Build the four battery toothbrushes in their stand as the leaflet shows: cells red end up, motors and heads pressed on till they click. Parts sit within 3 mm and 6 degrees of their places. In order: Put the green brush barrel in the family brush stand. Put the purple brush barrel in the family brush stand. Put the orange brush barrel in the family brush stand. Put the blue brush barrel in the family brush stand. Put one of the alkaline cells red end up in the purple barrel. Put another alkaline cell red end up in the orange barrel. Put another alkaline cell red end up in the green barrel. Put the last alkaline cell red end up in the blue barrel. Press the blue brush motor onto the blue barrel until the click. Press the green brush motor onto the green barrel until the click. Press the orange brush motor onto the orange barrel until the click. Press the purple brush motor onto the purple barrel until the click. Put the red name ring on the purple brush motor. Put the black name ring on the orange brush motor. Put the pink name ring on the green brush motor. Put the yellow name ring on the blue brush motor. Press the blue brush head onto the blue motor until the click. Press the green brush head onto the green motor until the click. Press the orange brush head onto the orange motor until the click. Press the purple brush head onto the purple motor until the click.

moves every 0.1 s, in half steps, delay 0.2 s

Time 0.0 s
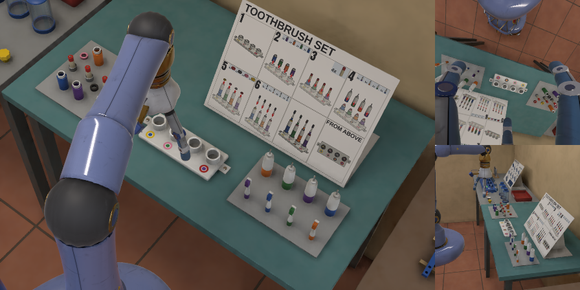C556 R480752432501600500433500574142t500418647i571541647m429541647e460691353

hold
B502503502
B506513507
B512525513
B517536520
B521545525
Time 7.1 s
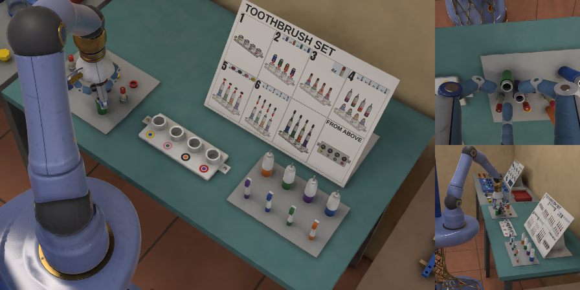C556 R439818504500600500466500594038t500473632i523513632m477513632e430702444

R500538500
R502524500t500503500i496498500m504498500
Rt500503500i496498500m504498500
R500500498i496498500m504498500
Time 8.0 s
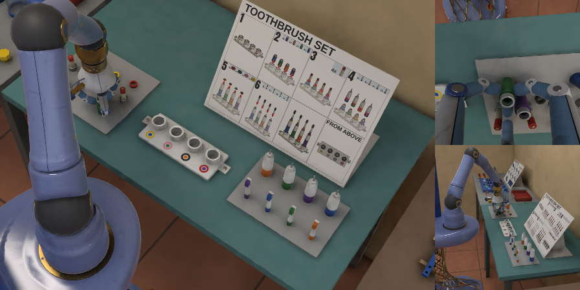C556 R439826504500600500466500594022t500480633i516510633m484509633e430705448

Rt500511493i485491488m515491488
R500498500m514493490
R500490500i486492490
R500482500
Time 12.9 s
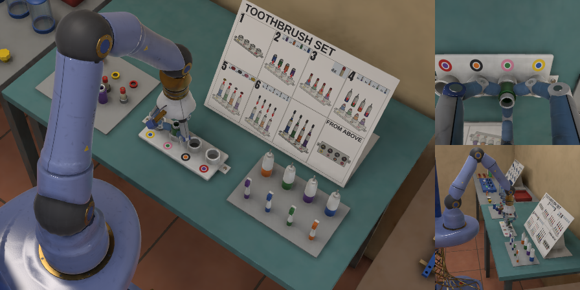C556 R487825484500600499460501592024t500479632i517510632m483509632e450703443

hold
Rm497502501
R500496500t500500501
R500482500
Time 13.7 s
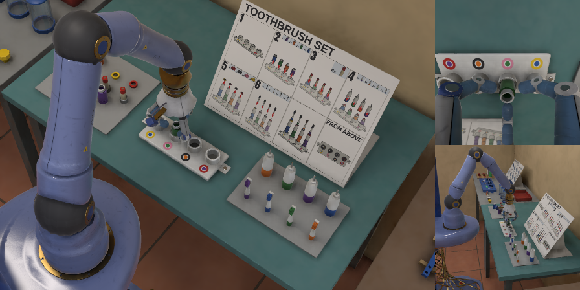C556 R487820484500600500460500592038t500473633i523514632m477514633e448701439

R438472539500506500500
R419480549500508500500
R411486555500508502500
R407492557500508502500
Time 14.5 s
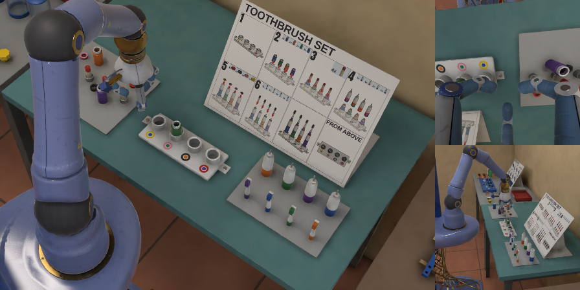C556 R457812502501600499470501595038t500473633i523514632m477514633e435701441

R426520545502508500500
R452524528
R476522512500502502500
R492514504
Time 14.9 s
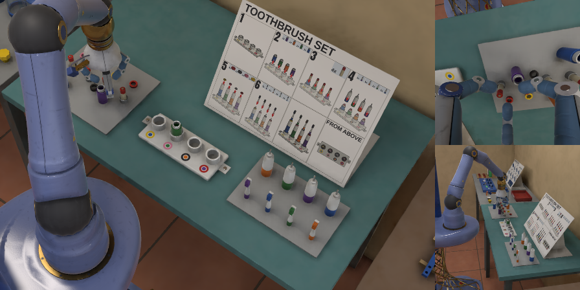C556 R440815512501600500476501597038t500473633i523514632m477514633e428705448

hold
hold
hold
hold
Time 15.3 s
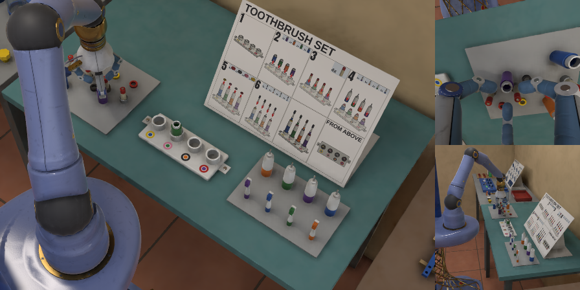C556 R438817513500600499476501597038t500473633i523514632m477514633e428706449

R502510500
R502520500
R502530500
R502532498t500503500i498499501m502499500
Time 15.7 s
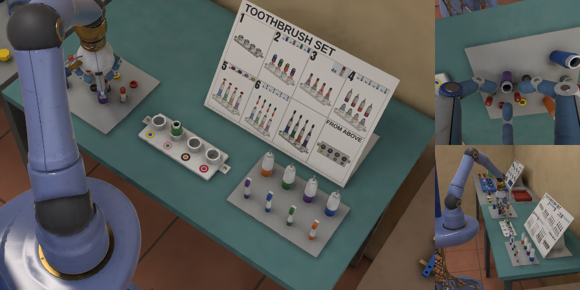C556 R438819513500600500476500597038t500473633i523514632m477514633e428707450

R502530498t500506500i496498501m504497500
R500524498i496497500m504497500
R500514500t500504500i495497500m504498500
Rt500503500i495497500m505498500
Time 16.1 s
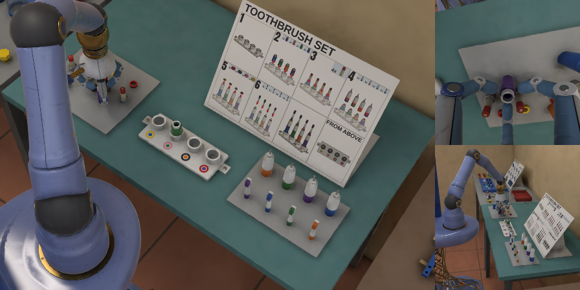C556 R438825513500600499476500597032t500477633i521512633m479512633e428709454

Rt500503500i495497500m505498500
Rt500503500i495497500m504497500
Rt500499499i499499499m501499499
Rt500504496i493496495m506496495
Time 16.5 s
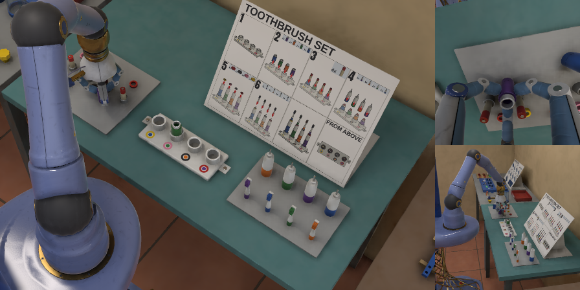C556 R438826513500600500476500597022t500481633i516510633m483510633e428710454

Rt500509494i488493490m512493491
Rt500512493i485491488m515492489
hold
R500498500t500510494
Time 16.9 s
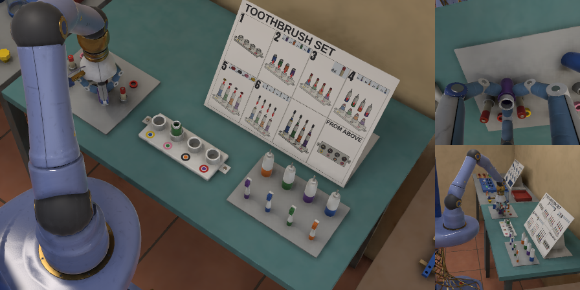C556 R438826513500600500476500597020t500481632i515509632m484509632e428710454

R500490500
R500482500
R500470500
R500462500
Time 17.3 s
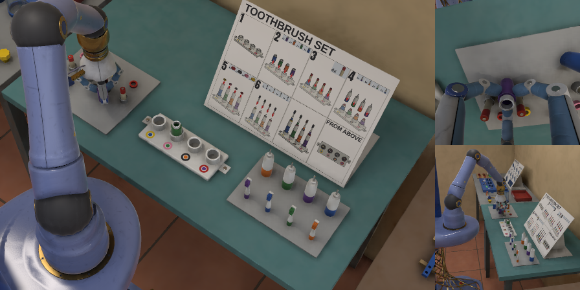C556 R438824513500600500476500597020t500482632i515509632m485509632e428709453

R500474500
R500490500
hold
hold
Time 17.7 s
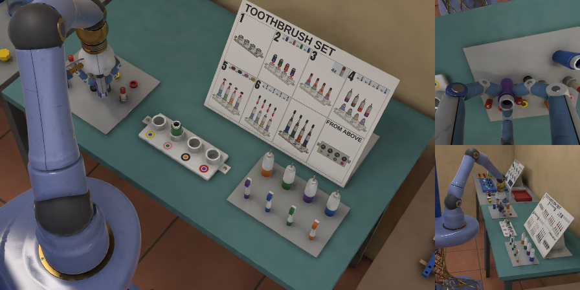C556 R438819513500600500476500597020t500482632i515509632m485509632e429707450

R500486498
R506472496
R524466484500498500500
R548470470500496500500
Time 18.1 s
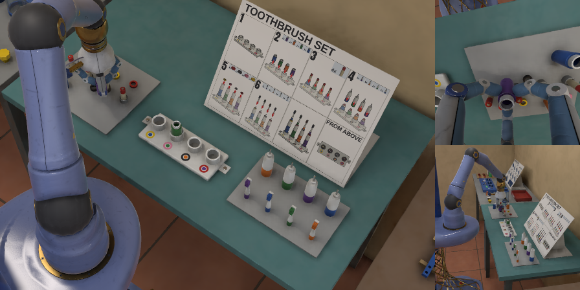C556 R439816513500600500476500597020t500482632i515509632m485509632e429706449

R570476455500496500500
R585480445500494500500
R593484439500494500500
R595488437500494500500
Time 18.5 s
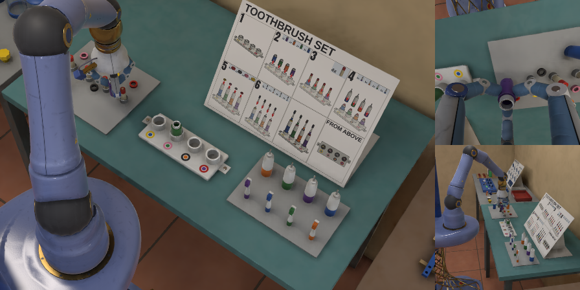C556 R452811504500600500473500596020t500482632i515509632m485509632e435701441

R595492439498494498500
R595494439498494498500e524492480
R593496439498494500500e524494484
R593500437500494500500e528496486
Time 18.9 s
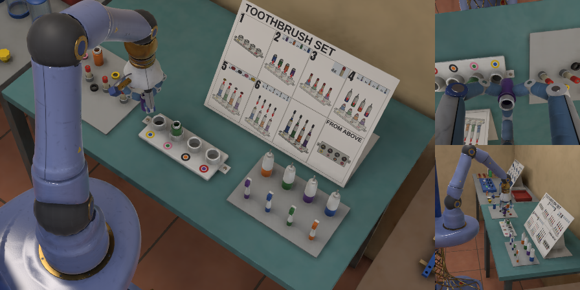C556 R473809491500600500469500595020t500482632i515509632m485509632e442698434

R595502439500494498500
R595504439498492498500
R593508439498494498500
R587514443500494498500i486490489
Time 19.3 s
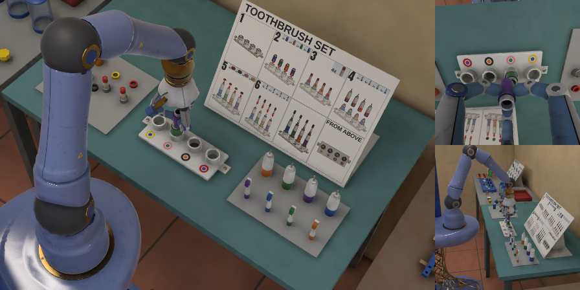C556 R493810477500600500463500593020t500482632i515509632m485509632e448698432

R570518455
R548524470500496500500
R524528484
R508532494
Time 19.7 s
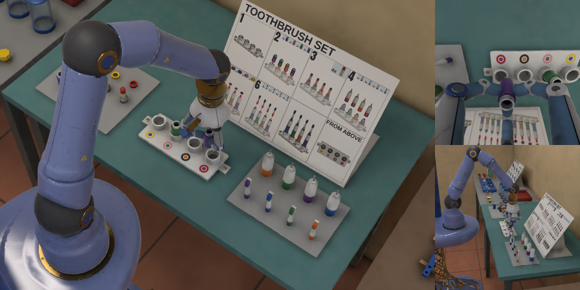C556 R508814468499600500460499592020t500482632i515509632m485509632e456700433

R500520500
hold
R498500500500500498500
hold
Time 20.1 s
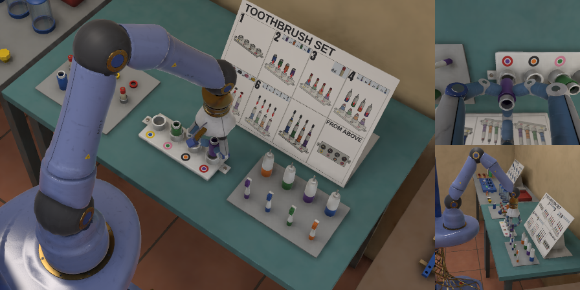C556 R509818467499600500460500592020t500482632i515509632m485509632e458701435

hold
R500502500
R498506500
R498510500
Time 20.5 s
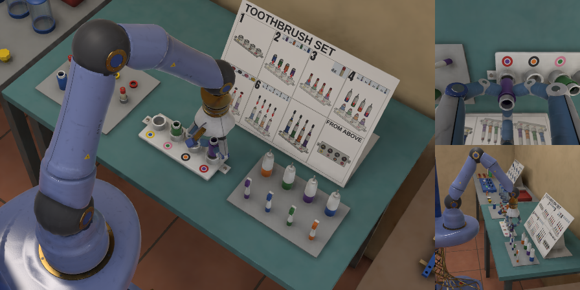C556 R509818467500600500460500592020t500482632i515509632m485509632e458701435

R500514500
R500520500
R500526500t500508496i489492492m511494493
R500524500t500503499i496497498m504498498
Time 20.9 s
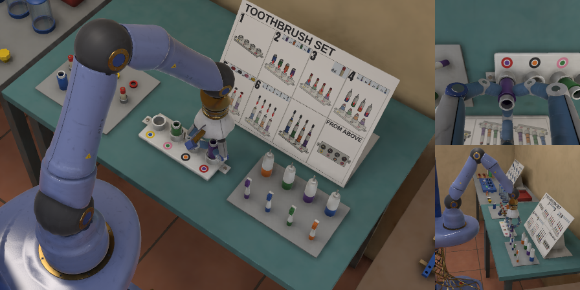C556 R509821467500600500460500592020t500482632i515509632m485509632e459702437

R500516500t500499500i501500500m499500500
R500508500t500498500i501501500m499501500
Ri502501500m498501500
Rt500498500i502501500m498501500
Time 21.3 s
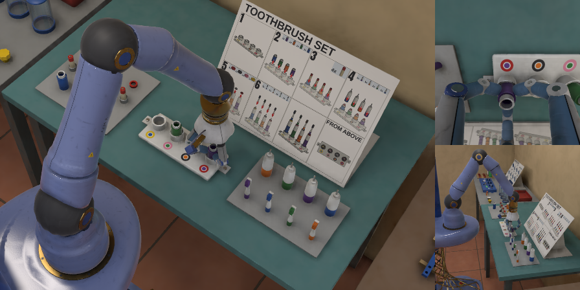C556 R509825467500600500460500592022t500480632i516509632m484509632e461704439

Rt500494501i506503500m495503500
Rt500493500i506504500m494503500
Rt500496500i505503500
hold
R500498500
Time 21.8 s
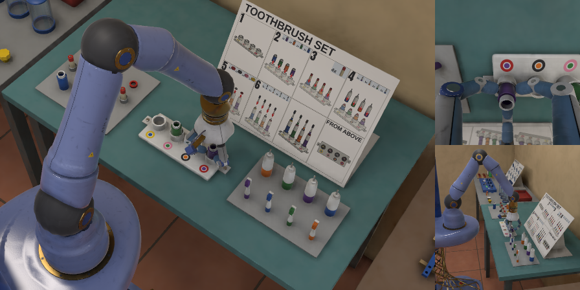C556 R509825467500600500460500592035t500473633i522513632m478512632e461704439

R500484500
R500466500
R498458500
R494458506
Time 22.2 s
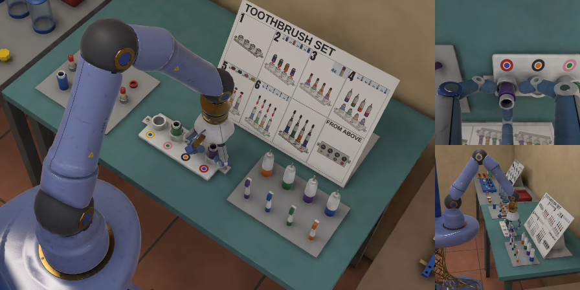C556 R509823467500600500460500592038t500473632i523514632m477513632e460702437

R480464522
R460472540e468494504
R443480559
R431486571
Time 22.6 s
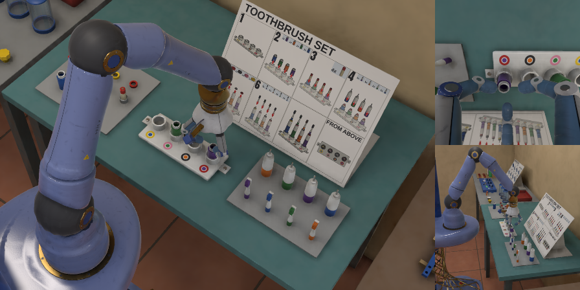C556 R506815470500600500460500592038t500473632i523514632m477513632e454700435

R427490575
R427492577
R427494577
R425494579500500502500
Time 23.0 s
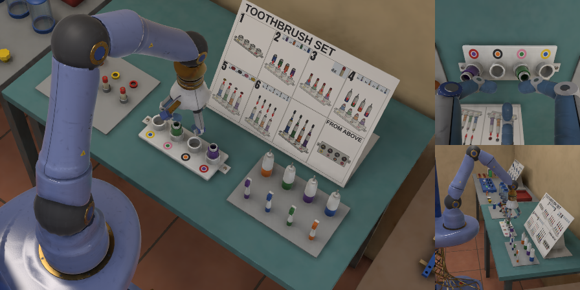C556 R491812485501600500460500592038t500473632i523514632m477513632e447700438

R425496577
R425498577
R427500577
R425500577
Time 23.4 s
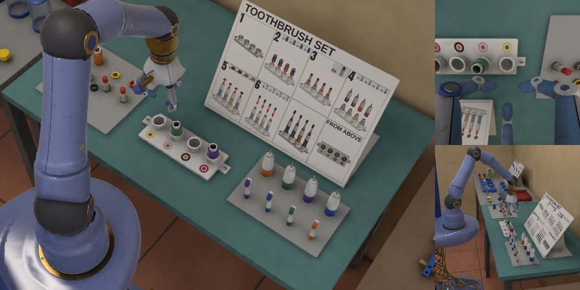C556 R475811502500600499460501592038t500473632i523514632m477513632e442703445

R427500575e466526540
R425502577
R427504577
R427506577
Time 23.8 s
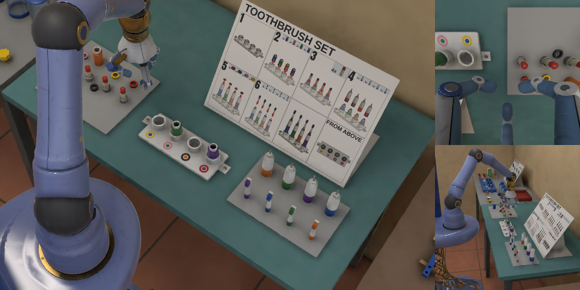C556 R459811518500600499460501592038t500473632i523514632m477513632e435709454

R427508575
R427510575
R435514569
R445518559
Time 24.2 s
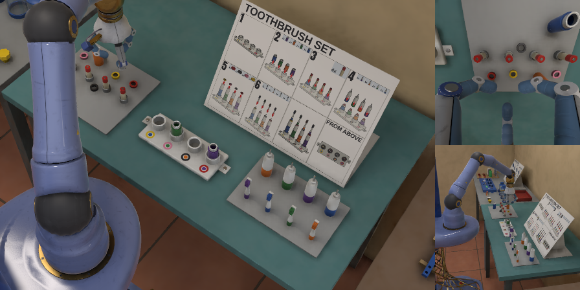C556 R443812535500600499460501592038t500473632i523514632m477513632e429718463

R462520538
R482520518
R494512506
R500504500
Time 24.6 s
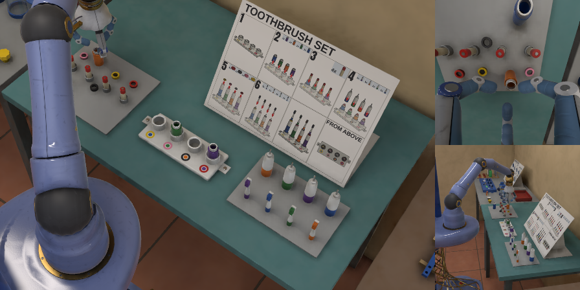C556 R433816545500600499460501592038t500473632i523514632m477513632e426727470

hold
hold
hold
hold
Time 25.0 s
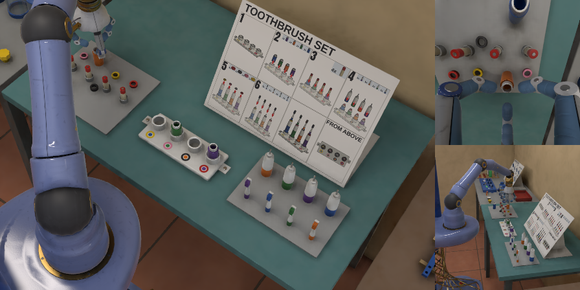C556 R433817546500600500460500592038t500473632i523514632m477513632e426727470

R500516500
R500534502t500504500i498499500m502499500
R500542500t500506500i496498500m504498500
R502538500
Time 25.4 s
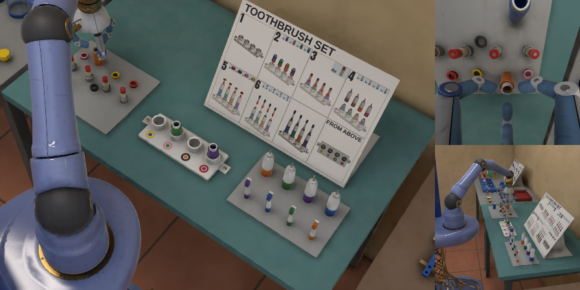C556 R433821546500600500460500592037t500474632i523513632m477513632e426728471

R500524498t500503500i496497500m504498500
Rt500502500i496497500m504498500
R500500500t500503500i496497500m504498500
Rt500503500i496498500m504498500
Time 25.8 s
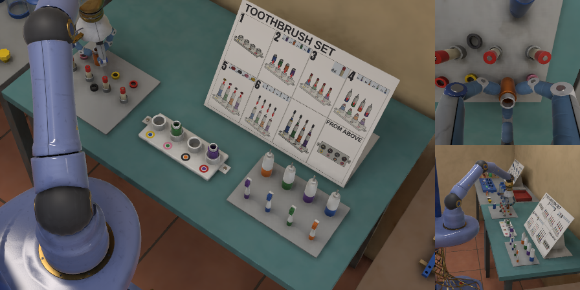C556 R433826546500600500460500592026t500480633i518510633m482510632e426730472

Rt500501500i498499500m501499500
Rt500503497i494497496m505497496
Rt500507494i488494491m511494492
Rt500511493i484491488m515491489
